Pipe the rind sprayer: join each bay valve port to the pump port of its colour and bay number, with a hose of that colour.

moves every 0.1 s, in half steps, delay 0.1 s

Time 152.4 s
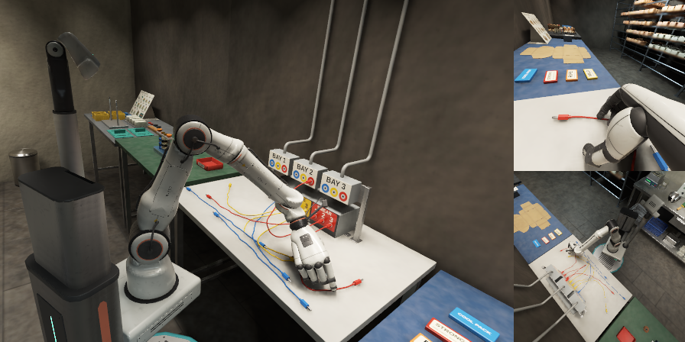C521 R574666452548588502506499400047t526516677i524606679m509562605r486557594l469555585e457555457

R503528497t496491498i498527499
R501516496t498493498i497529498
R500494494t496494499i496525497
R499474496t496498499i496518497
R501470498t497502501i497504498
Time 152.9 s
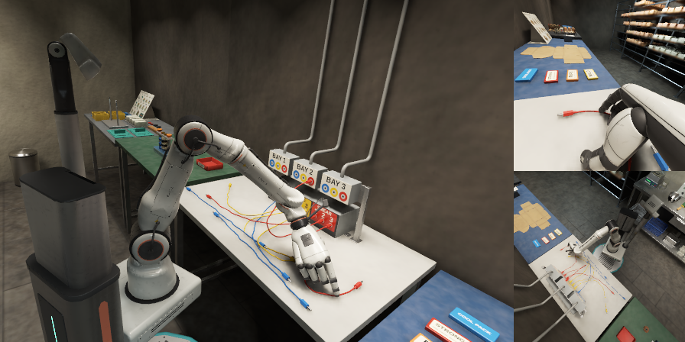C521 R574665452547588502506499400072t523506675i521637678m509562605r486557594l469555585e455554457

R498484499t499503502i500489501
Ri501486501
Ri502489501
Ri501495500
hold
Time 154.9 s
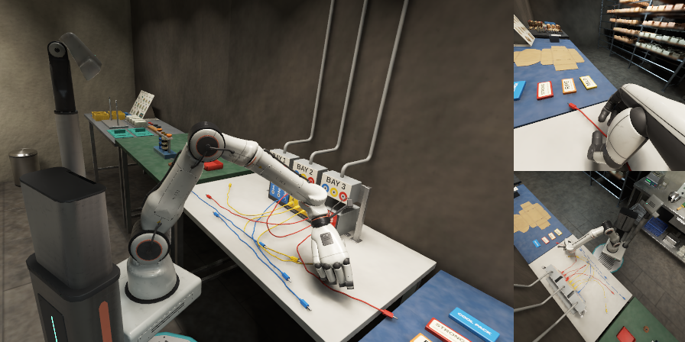C521 R588660442546589496490500400010t524543655i525586657m509561605r486557594l469555585e469560457

R526500476498508499500t500502500i500499500m500501500r499500500l501500500
R526500476498508499500t500505501r500500501
R525502478501508498500t500503500i499500500m500500501r500500501l500500501
R525502478501508498500t501510496i502490495m500500496r500500496l500501497
R522502481498508499500t500501500i500501500m500500501r499500500l500500499
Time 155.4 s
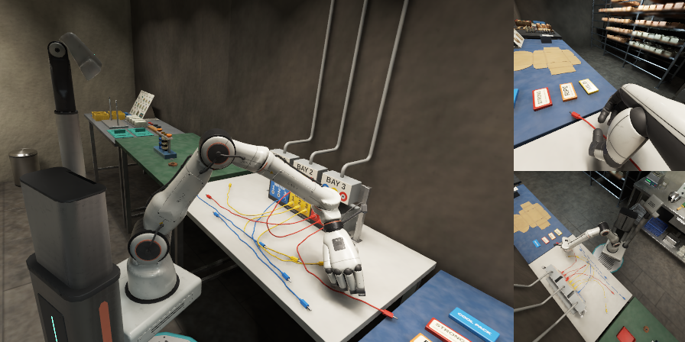C521 R596661435546588492482500402003t525548654i526582655m509562605r486557593l470556585e476564457

R520502481498506499500i499505502m500500502r500500501l500500501
R520502483501506498500
R517502484501506498500
R514504487500506500500
R512504487500504500500
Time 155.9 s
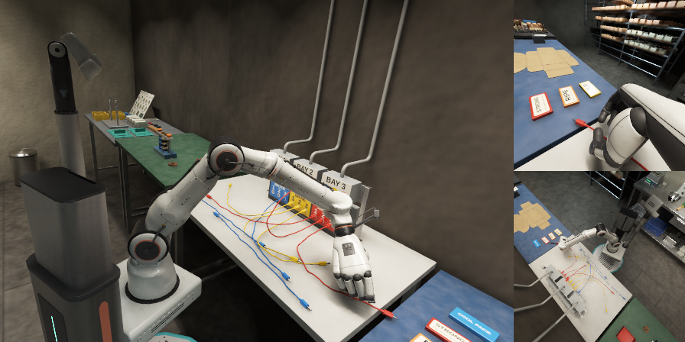C521 R602662430545588489476500403004t524548654i525585656m509562605r486557593l469556585e482569456

R512504489498504499500
R509504490498504499500
R508506494501504498500
R504506495501504498500
hold
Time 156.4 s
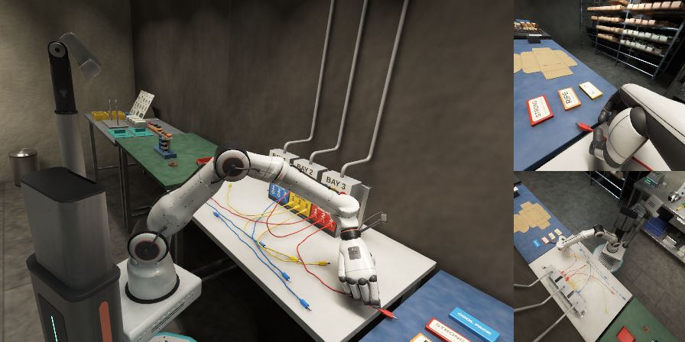C521 R605664427545588487472500404004t524548654i525585656m509562605r486557593l469556585e486572456

hold
hold
hold
R504506499504500509500
R511514497505500518500
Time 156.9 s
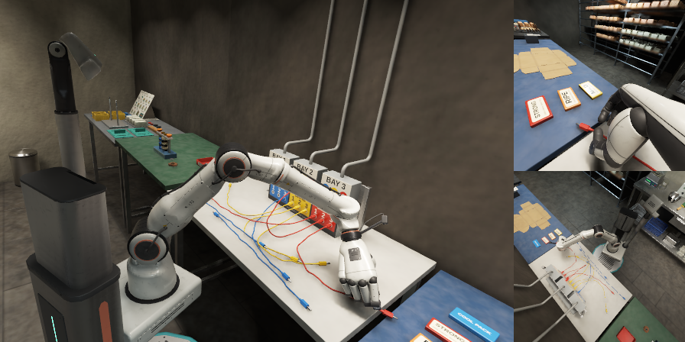C521 R605665427544589487472500404004t524548654i525585656m509562605r486557593l469556585e487573456

R514520496507498521500
R511520497505498518500
R509518496503498511500
R506518495t500504500i500498500
R501516496t500506500i500496500
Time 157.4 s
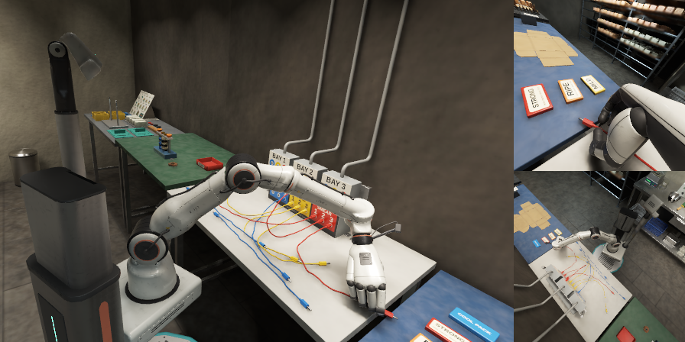C521 R608671426530595491473500404004t524548654i525585656m509562605r486557593l469556585e495581455

R501514498i501496500
R500508500i501495500
Rt500501501i501495500
Rt500501501i500495500
Rt499501501i500495500
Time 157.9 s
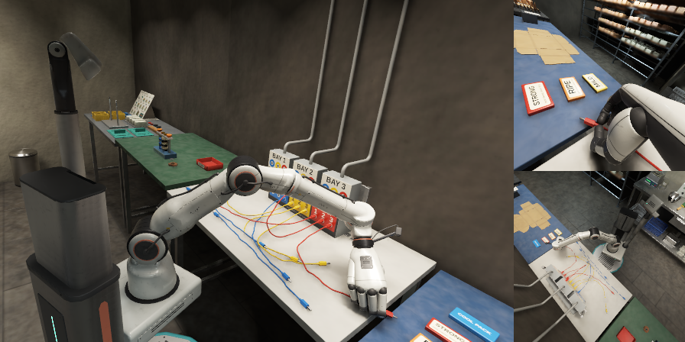C521 R608672426531595492473500404000t525555653i527578657m509562605r486557593l469556585e495581455

Rt499502502i500495500
R496504499i500499500
R496496499t500502499i501496497m500500499r500500499l501500499
R496484499t501507497i502491495m500500496r500500496l501500496
R498466501t501510494i502488493m500499495
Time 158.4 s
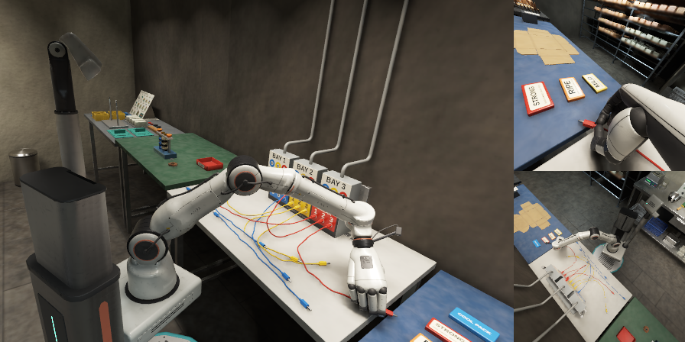C521 R608672426530595491473500404000t525555654i527575657m509562605r486557593l470556584e495581455

R494452507t501507497i502491496m500500495r500500496l501501496
R490452512t500505498i501494497m500500495r500500496l501501496
R488458513m500500496r500500496
R491476508t501506497i501493496m500500496r500501496l500501497
Rt501505498i501494497m500500496r500501496l500501497
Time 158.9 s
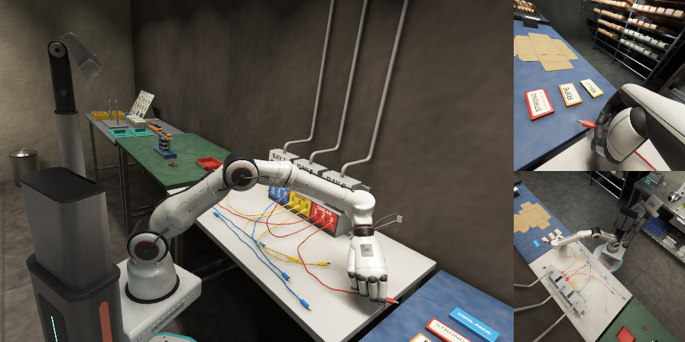C521 R607661428531595491473500404000t524555655i526575657m509561597r486557586l470557578e491577455

Rm500500496r499501496l500501497
Rm500500496r499501497l500501497
R495494503t501507497i501493496m500501497r499502498
R493480517498494499500t501510495i502489494m500502498
R489466532497488497500t502512494i503488492r500502499
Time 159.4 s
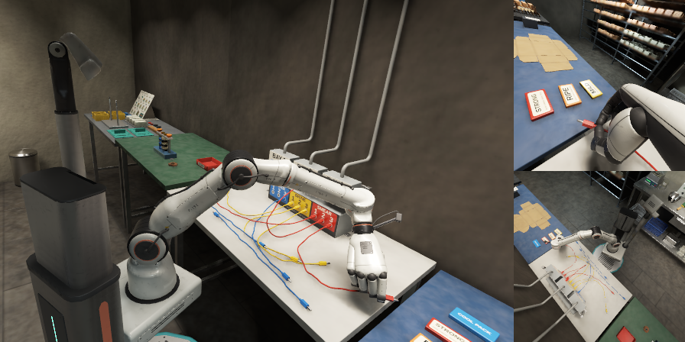C521 R606660429531595491474500403000t524555655i526574658m510562590r486559581l469559573e490576456

R482454553497482495500t502513493i503486491r500502499
R478452569497478495500t503516491i503484489
R477454581495476494500t503516492i502484490m500500499l500501499
R475458586495474494500t503518491i503482488
R474458590495472494500t504521489i505480486r500500499
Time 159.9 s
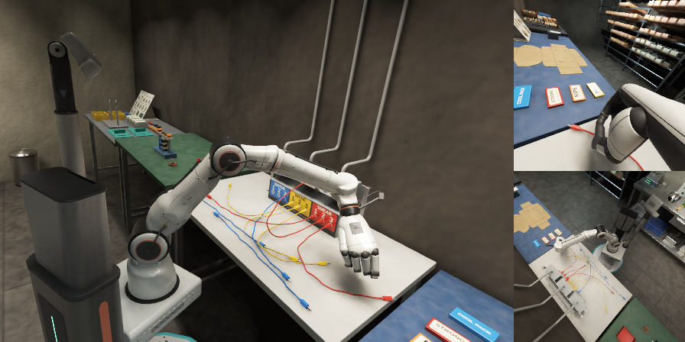C521 R602649447536593494493496400000t524558653i527572656m510564589r486561580l469560572e477566461

R472460590495472494500t505523487i505479485
R472462590495472494500m500501500
R472460590495472494500
R472460590495472494500t504518490i504482488m500501497r499501497l500501498
R472460590495472494500t503513493i503487491m500501496l500501497
